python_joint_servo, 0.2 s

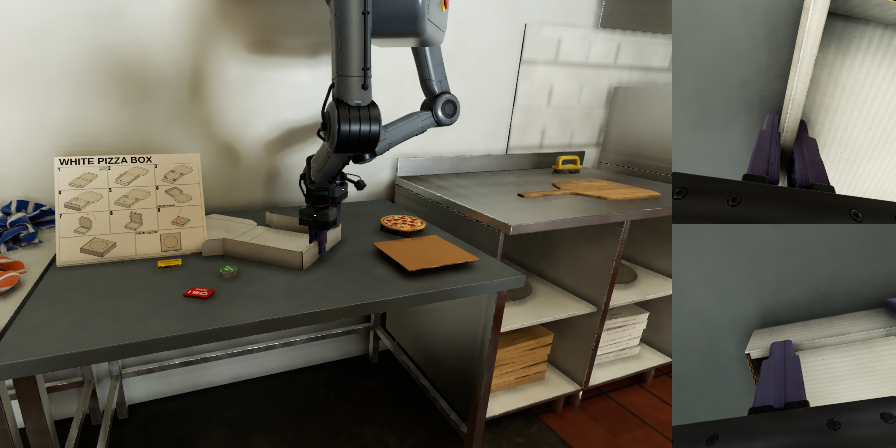R joints -23 10 -43 98 31 -72 14, 183 -71 68, 0 0 -100, 0 100 0, 0. L joints -12 17 -51 89 -5 -69 -32, 179 56 26, -2 0 -100, 100 0 -2, 13. Torso joints 681. Base. Camera -278 1043 461, 36 -88 -31, -92 -39 2
right.servo_j([-0.398, 0.167, -0.756, 1.706, 0.533, -1.264, 0.246])
right.gripper.move(0.000)
left.servo_j([-0.208, 0.291, -0.894, 1.554, -0.083, -1.207, -0.566])
left.gripper.move(0.013)
torso.move(0.681)
base.move(0.000, 0.000, 0.000)

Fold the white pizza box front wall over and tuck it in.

right.servo_j([-0.395, 0.198, -0.773, 1.755, 0.557, -1.298, 0.243])
right.gripper.move(0.001)
left.servo_j([-0.209, 0.291, -0.891, 1.557, -0.085, -1.207, -0.566])
left.gripper.move(0.030)
